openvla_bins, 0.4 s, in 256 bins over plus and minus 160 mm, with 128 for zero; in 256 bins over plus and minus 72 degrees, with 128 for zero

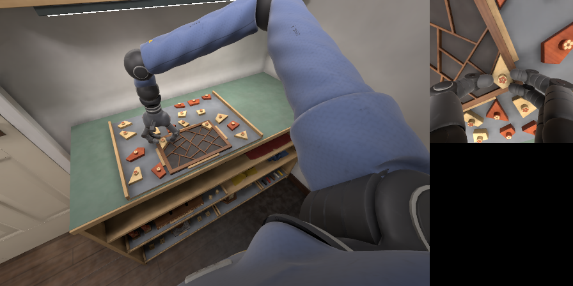R -245 -11 790, -2 68 73, -100 -1 -1, 28, tips 0 -26 158, 15 25 160, -15 25 160. Base. Camera 1434, 0 -69 -73

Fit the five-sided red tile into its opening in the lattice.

128 116 113 128 129 127 48 128 128 128 128 128 128 128 128 128 128 128 128
